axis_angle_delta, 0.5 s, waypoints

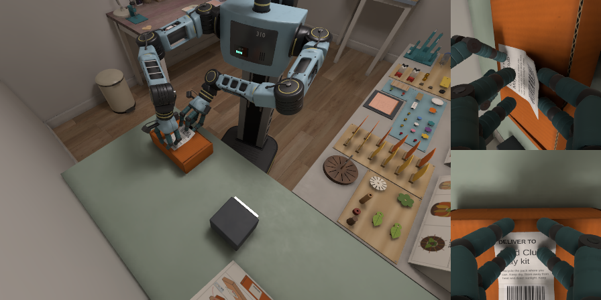R 561 -144 88, 13 -4 -99, -30 -95 0, 22, tips 19 -19 131, 19 19 131, -19 20 131, -19 -19 131. L 465 -117 98, 73 -23 -64, -61 19 -77, 21, tips 18 19 132, 19 -18 131, -19 -19 131, -19 21 132. Base. Camera 921 295 752, -52 -27 -81, -46 89 0

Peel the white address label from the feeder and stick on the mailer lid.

right position: 0.1 -0.1 -0.6; rotation: -0.42 -0.21 -0.88 0.2; gripper: 2.2; thumb: 0.0 0.1 0.0; index: 0.0 0.0 0.0; middle: 0.0 -0.2 0.1; ring: 0.0 0.0 0.1
left position: -4.0 1.3 0.7; rotation: -0.47 0.58 -0.66 0.5; gripper: 2.1; thumb: 0.0 0.0 0.0; index: 0.0 0.0 0.0; middle: 0.0 0.0 0.0; ring: 0.0 0.0 -0.1
base: 0.0 0.0 0.0
